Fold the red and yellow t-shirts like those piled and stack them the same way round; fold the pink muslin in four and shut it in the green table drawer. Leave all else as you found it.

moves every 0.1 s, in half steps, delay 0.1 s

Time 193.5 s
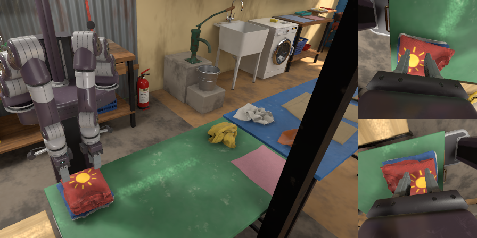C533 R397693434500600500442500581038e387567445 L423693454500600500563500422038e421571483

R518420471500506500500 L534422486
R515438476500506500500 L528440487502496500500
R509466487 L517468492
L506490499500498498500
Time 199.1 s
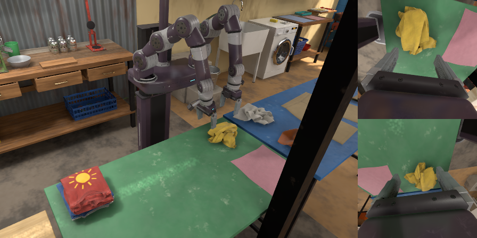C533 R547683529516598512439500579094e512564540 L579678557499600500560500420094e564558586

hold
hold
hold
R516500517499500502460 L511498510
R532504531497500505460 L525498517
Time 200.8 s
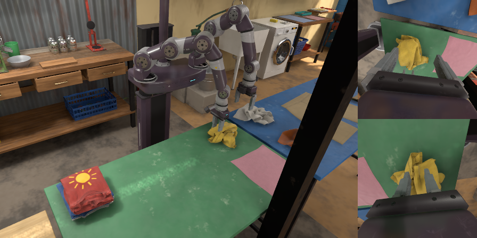C533 R566704548500600500440500580036e534585557 L603677571500600499560500420094e577559595

hold
L499498502
hold
hold
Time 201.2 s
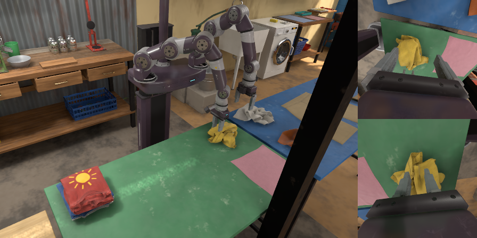C533 R566704548500600500440500580036e534585557 L603677572500600500560500420094e577559595

R496498499
hold
hold
hold
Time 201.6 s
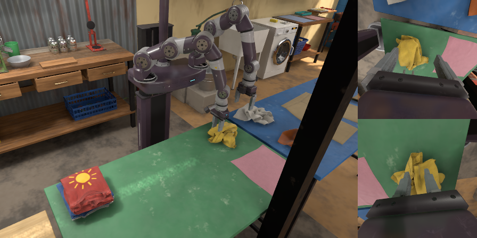C533 R566704548500600500440500580036e534585557 L603677572500600500560500420094e577559595

R496514501
R496528501500498500500
R496536501
R497538503
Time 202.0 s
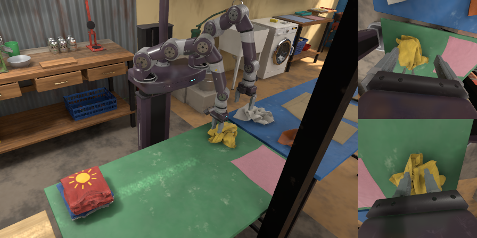C533 R566708548500600500439500579036e535588556 L603677572500600500560500420094e577559595

R497538503
R497532503
R496516501
R496504501
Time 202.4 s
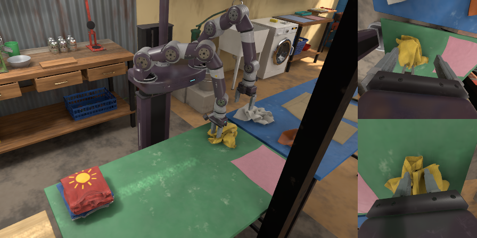C533 R566716548500600500439500579036e537595556 L603677572500600500560500420094e577559595

hold
hold
R498498500500500500490
R498498500500500500490
R498498500500500500490
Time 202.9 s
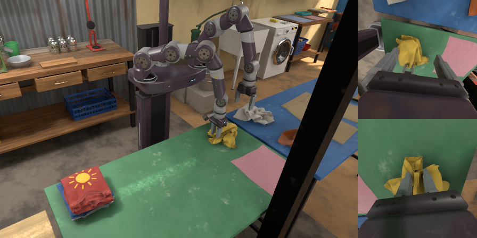C533 R566716548500600500439500579026e538596556 L603677572500600500560500420094e577559595

R498498500500500500490
R498498500500500500492
R498498500500500500492
R498498500500500500495
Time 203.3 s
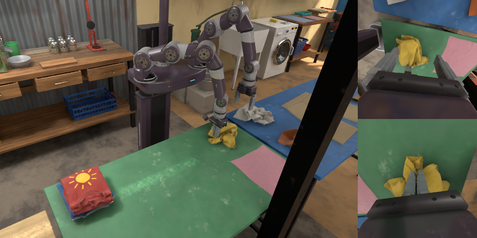C533 R566716548500600500439500579007e538596556 L603677572500600500560500420094e577559595

hold
hold
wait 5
R496490499
R498478499
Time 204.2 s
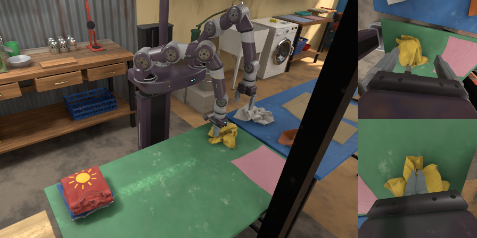C533 R566716548500600500439500579005e538596556 L603677572500600500560500420094e577559595

R498468499
R498460499
R495448497
R493440496500500500500
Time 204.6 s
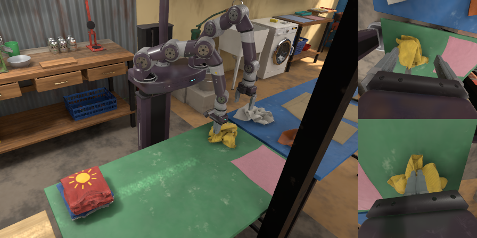C533 R566710548500600500439500579005e536590556 L603677572500600500560500420094e577559595

R493438496
R492438494
R491438490500500500500
R487438487
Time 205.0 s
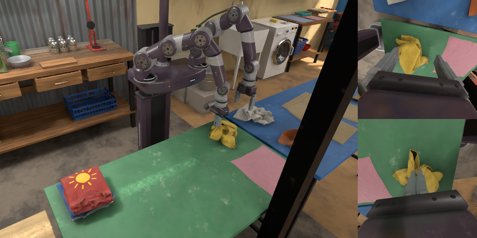C533 R565696547500600500439500579005e531579556 L603677572500600500560500420094e577559595

R482440484
R477440481
R474442477
R472444476
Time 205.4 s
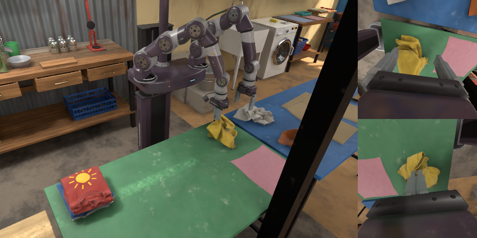C533 R561683543501600500439501579005e524568555 L603677572500600500560500420094e577559595

R469450473
R467456473
R464462472
R461464468
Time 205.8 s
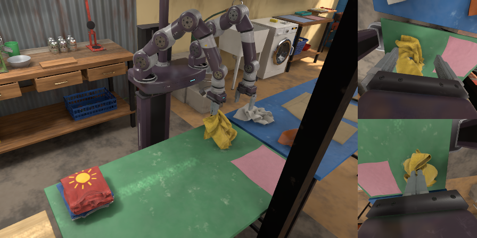C533 R555672537501600500439500579005e515560554 L603677572500600500560500420094e577559595

R459468465
R456472463
R457478467
R463482474
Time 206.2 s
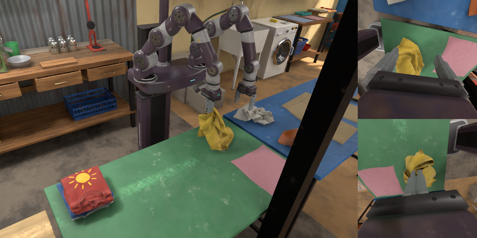C533 R547665530501600500439500579005e507555551 L603677572500600500560500420094e577559595

R473488480 L498498500
R480492486
R488496493
hold
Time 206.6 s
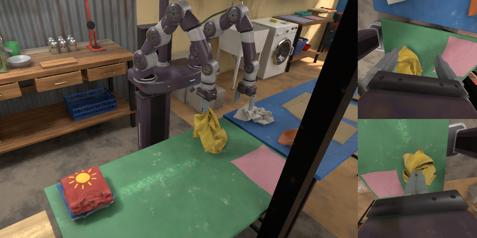C533 R541663525500600500439500579005e503552549 L602677571500600500560500420094e577559595

hold
R499498502
hold
hold
hold
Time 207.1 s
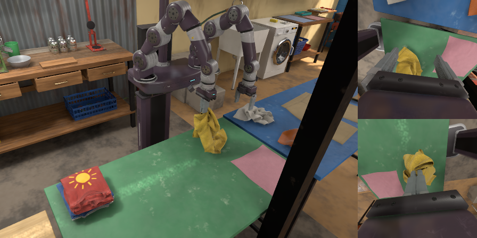C533 R540663524500600500439500579005e503552549 L603677571500600500560500420094e577559595

hold
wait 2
L494502501500496500460
L490506500500490500460
L485512499500484500468
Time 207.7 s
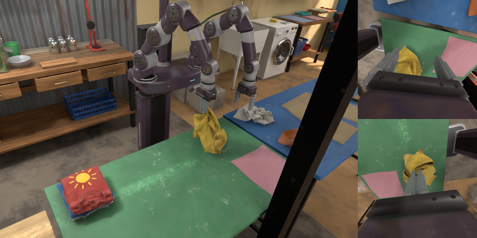C533 R540663524500600500439500579005e503552549 L602678571500600500561500421076e577559595

L481516498500480498500
L477522499500476498500
L475524500500472500500
L475524500500470500500
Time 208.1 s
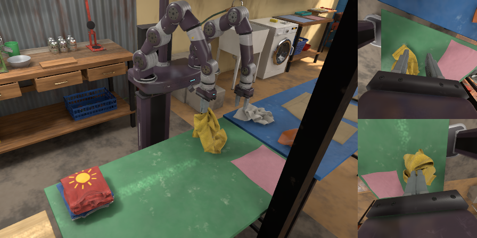C533 R540663524500600500439500579005e503552549 L599682571501600500573499431044e577561592

L473526498498472500500
L473526498498472500500
L473526498500470500500
L473524498500470500500
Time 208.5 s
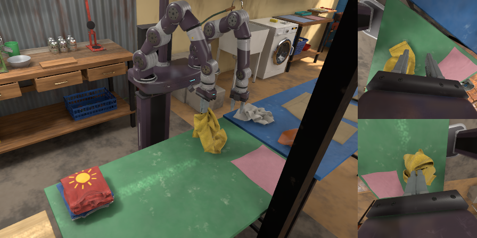C533 R540663524500600500439500579005e503552549 L593688571501600500586499449044e577564588

L475524500498470500500
L475526500498470500500
L473526498500470500500
L473526498500472502500
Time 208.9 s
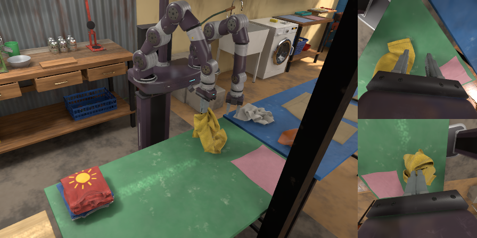C533 R540663524500600500439500579005e503552549 L588694570501600500596499471044e576569584

L475524498498472500500
L473526500498470500500
L473524500500470500500
Re500498500 L477522499500474500500e487522489
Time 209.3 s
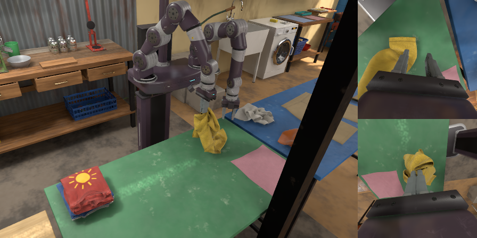C533 R540663524500600500439500579005e503552549 L583700570500600500600500494044e575574580

Re500498500 L481518498500480500500e483520498
L485512499500484500500e487514499
Re502502500 L488506501500490498500e488510501
L494502501500494498500e492506500
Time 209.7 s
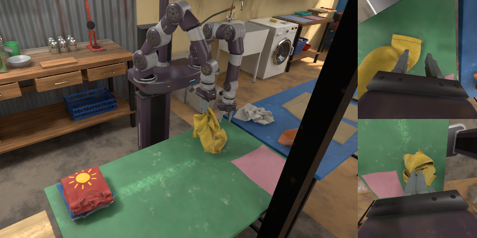C533 R540663524500600500439500579005e503552549 L579705569500600500599500510044e573578578

Le498500500
hold
hold
hold
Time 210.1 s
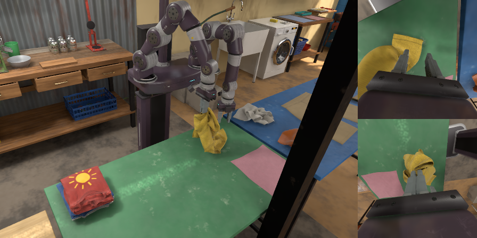C533 R540663524500600500439500579005e503552549 L578705569500600500599500513044e572578578

hold
Re500500502 L500518500500500500500e516518480
L500540500e522538470
L500554500
L500556500
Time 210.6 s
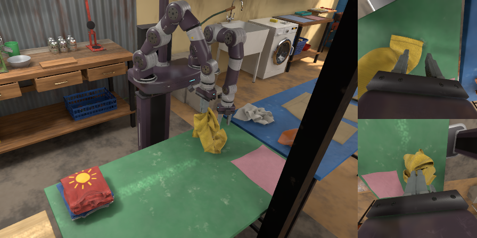C533 R540663524500600500439500579005e503552549 L578711569500600500599500513044e575582575

L500552502
L499544502
L499526502
hold
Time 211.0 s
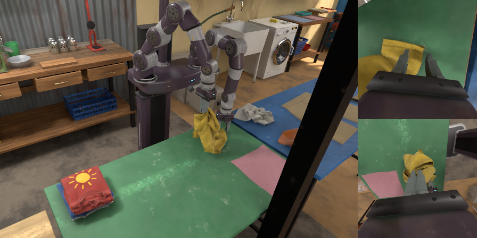C533 R540663524500600500439500579005e503552549 L578722569500600500599500513044e577594571

hold
L498498500
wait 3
L500498498
hold
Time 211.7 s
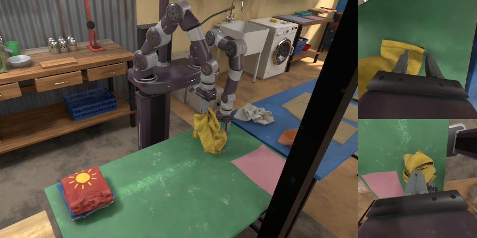C533 R540663524500600500439500579005e503552549 L578723569500600500599500513044e577595571

L498498500
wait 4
L499502502
hold
L498502500
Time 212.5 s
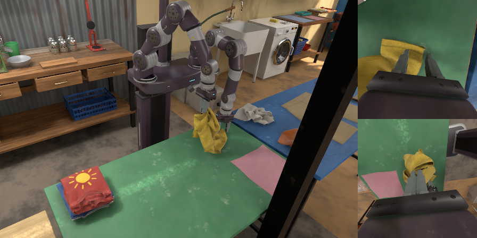C533 R540663524500600500439500579005e503552549 L578723569500600500599500513044e577595571

L498502500
L498504500
L500504500
hold
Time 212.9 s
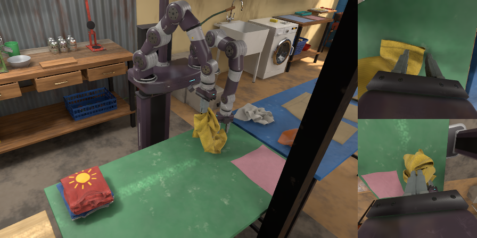C533 R540663524500600500439500579005e503552549 L578724569500600500599500513044e577596571

L499502502
L499504502
hold
hold
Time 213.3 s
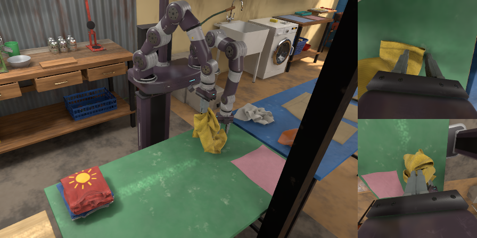C533 R540663524500600500439500579005e503552549 L578725569500600500599500513044e578597570

L498502500500500500460
L498502500500500500460
L500502500500500500490
L500502502500500500495
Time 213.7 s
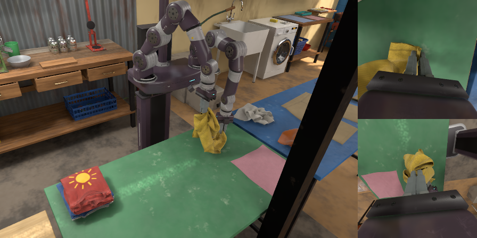C533 R540663524500600500439500579005e503552549 L578725569500600500599500513003e578597570

hold
hold
hold
L499504502
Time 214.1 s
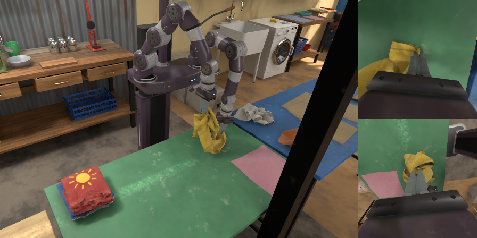C533 R540663524500600500439500579005e503552549 L578725569499600500599501513003e578597571

hold
hold
L499502502
hold
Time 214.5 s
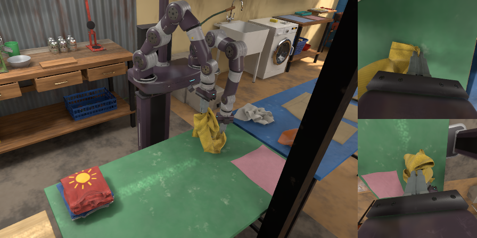C533 R540663524500600500439500579005e503552549 L578725569500600500599501513003e578597571

hold
hold
L498504500
hold
hold
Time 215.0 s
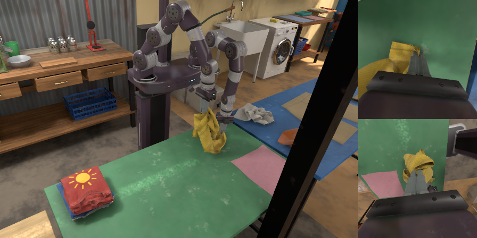C533 R540663524500600500439500579005e503552549 L578725569500600500599501513003e578597570

hold
R498498500 L499496502
R498496500 L499488502
R496494501 L499476502500498500500
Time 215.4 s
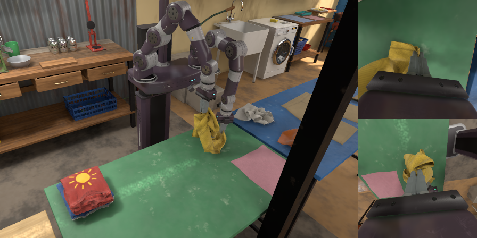C533 R540663524500600500439500579005e503552549 L578724569500600500599500513003e578597571

R494492501 L500464500500496498500
R492492500 L500454500500494498500
R492492500502502500500 L500448502500494500500
R492492500 L502446500500494502500
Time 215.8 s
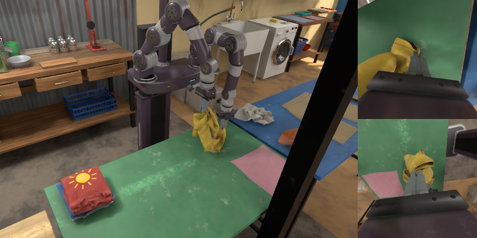C533 R539661524500600500439500580005e502551549 L579716569501600499599500516003e576590572

R492492500 L502446500502492501500
R492492500e497498503 L504442499502488500500e481450533
R490492500 L504440501500482500500
R488492501 L506436501500476500500
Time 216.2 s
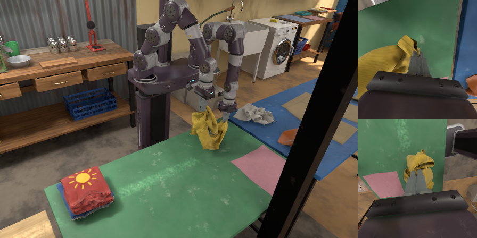C533 R538660524500600501440500580005e500550549 L580703568500600500597500524003e573578578

R488492501 L508434498500474500500
R486492501 L508434498500474500500
R485492499 L508432500500474500500
R486492501 L509432502500472502500
